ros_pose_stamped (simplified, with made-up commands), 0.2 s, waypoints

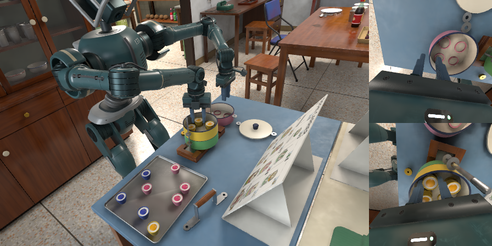R 394 74 100, 0 0 -100, 89 46 0, 35. L 391 316 90, 0 -1 -100, 1 -100 1, 27. Base. Camera 899 -582 667, -55 61 -57, 79 61 -11
right_pose: {position: {x: 0.3944, y: 0.0744, z: 0.0996}, orientation: {x: -0.521, y: -0.853, z: 0.002, w: 0.001}}
right_gripper: {position: 0.0350}
left_pose: {position: {x: 0.3911, y: 0.3161, z: 0.0899}, orientation: {x: 1.000, y: 0.007, z: -0.001, w: 0.004}}
left_gripper: {position: 0.0273}
base: {forward: 0.0000, left: 0.0000, turn_left: 0.000}

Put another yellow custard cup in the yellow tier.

right_pose: {position: {x: 0.3944, y: 0.0744, z: 0.0997}, orientation: {x: -0.521, y: -0.853, z: 0.002, w: 0.001}}
right_gripper: {position: 0.0450}
base: {forward: 0.0001, left: 0.0000, turn_left: 0.000}
